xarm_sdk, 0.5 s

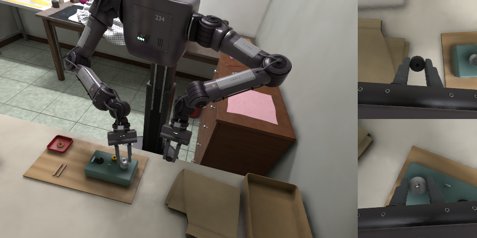R 491 65 117, 48 33 -81, 57 -82 0, 33. L 458 242 194, 53 3 -85, -1 -100 -4, 27. Camera 937 317 840, -73 -11 -67, -30 94 17
right.set_servo_cartesian([491.3, 65.2, 117.4, -179.9, -35.5, 34.5])
right.set_gripper_position(258)
left.set_servo_cartesian([458.0, 242.1, 193.5, -177.3, -31.8, -2.1])
left.set_gripper_position(208)

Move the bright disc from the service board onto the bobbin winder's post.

right.set_servo_cartesian([491.9, 64.7, 104.2, -179.9, -35.4, 34.5])
right.set_gripper_position(211)
left.set_servo_cartesian([457.9, 242.1, 193.6, -177.4, -31.8, -2.1])
left.set_gripper_position(118)
